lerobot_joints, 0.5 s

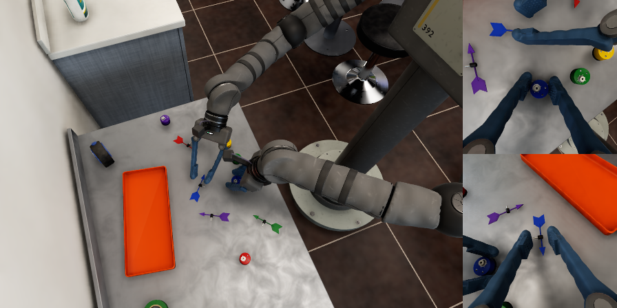R joints 45 15 -38 69 -147 65 -36, 747 -60 40, 53 49 -69, 68 -73 0, 26. L joints 78 18 -97 72 -116 61 -11, 662 -8 32, 26 -33 -91, -78 -62 0, 28. Camera 828 273 884, -21 -38 -90, -89 45 1
{"right_j1.pos": 45.4, "right_j2.pos": 15.4, "right_j3.pos": -38.0, "right_j4.pos": 68.6, "right_j5.pos": -147.5, "right_j6.pos": 64.7, "right_j7.pos": -36.5, "right_grip.pos": 21, "left_j1.pos": 78.1, "left_j2.pos": 17.7, "left_j3.pos": -96.7, "left_j4.pos": 71.9, "left_j5.pos": -116.3, "left_j6.pos": 60.8, "left_j7.pos": -11.3, "left_grip.pos": 23}

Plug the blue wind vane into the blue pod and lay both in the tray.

{"right_j1.pos": 45.0, "right_j2.pos": 15.3, "right_j3.pos": -37.9, "right_j4.pos": 68.1, "right_j5.pos": -147.3, "right_j6.pos": 64.1, "right_j7.pos": -36.8, "right_grip.pos": 21, "left_j1.pos": 77.1, "left_j2.pos": 15.5, "left_j3.pos": -94.7, "left_j4.pos": 61.4, "left_j5.pos": -100.8, "left_j6.pos": 64.8, "left_j7.pos": -51.1, "left_grip.pos": 0}
